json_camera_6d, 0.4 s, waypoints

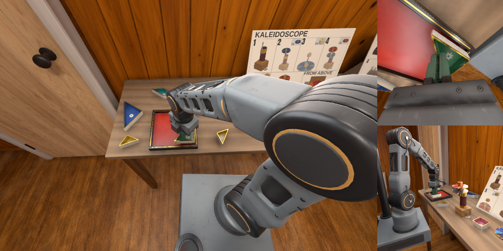R -17 23 598, 1 55 84, 74 56 -37, 3. Base. Head 1 57. Camera 568, 0 -54 -84
{"arm": {"position": [-0.017, 0.023, 0.598], "rotation": [0.675, -0.621, 0.399, 0.738, 0.563, -0.373], "gripper": 0.003}, "base": [0.000, 0.000, 0.000], "head": [0.020, 0.997]}

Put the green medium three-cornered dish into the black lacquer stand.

{"arm": {"position": [-0.017, 0.029, 0.606], "rotation": [0.675, -0.621, 0.399, 0.738, 0.562, -0.374], "gripper": 0.000}, "base": [0.000, 0.000, 0.000], "head": [0.021, 0.996]}
